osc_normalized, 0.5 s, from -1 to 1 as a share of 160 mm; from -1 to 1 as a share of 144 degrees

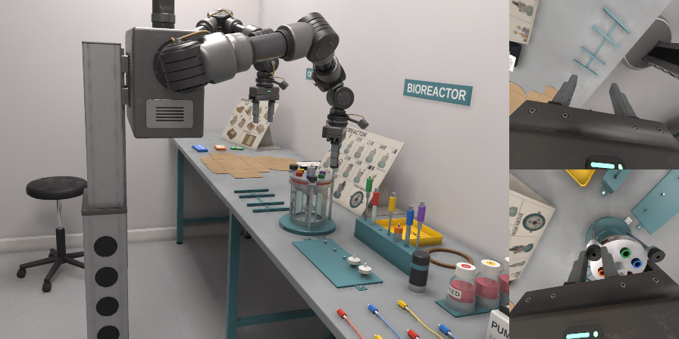R 599 -11 216, 0 0 -100, -57 -82 0, 25. L 455 307 308, 0 0 -100, -92 -39 0, 60. Base. Camera -116 -1385 552, 30 92 -24, 95 -30 5

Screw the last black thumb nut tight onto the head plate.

[0.001, 0.001, -0.092, 0.000, 0.000, 0.000, 0.74, 0.000, 0.000, 0.000, 0.000, 0.000, 0.000, -0.09, 0.000, 0.000, 0.000]
